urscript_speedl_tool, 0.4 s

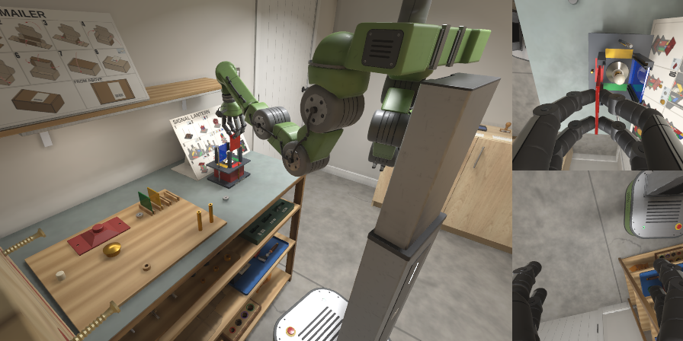R 635 546 1117, 0 100 0, -76 0 -65, 126, tips 18 -74 147, 18 74 147, -18 74 147, -18 -74 147. L -79 404 1072, 12 99 10, -82 4 57, 0, tips 19 7 146, 18 -8 146, -18 -8 146, -18 7 146. Base. Camera 635, 1 48 88, 100 -3 0

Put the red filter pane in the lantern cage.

speedl(in_tool([0.000, 0.000, 0.000, 0.00, 0.00, 0.00]), a=5) # right
rq_move(0) # right
set_thumb([0.000, 0.000, 0.000]) # right
set_index([0.000, 0.000, 0.000]) # right
set_middle([0.000, 0.000, 0.000]) # right
set_ring([0.000, 0.000, 0.000]) # right
speedl(in_tool([0.004, 0.001, 0.018, 0.00, 0.00, 0.00]), a=5) # left
rq_move(254) # left
set_thumb([0.000, 0.000, 0.000]) # left
set_index([0.000, 0.000, 0.000]) # left
set_middle([0.000, 0.000, 0.000]) # left
set_ring([0.000, 0.000, 0.000]) # left
set_base([0.000, 0.000, 0.000])
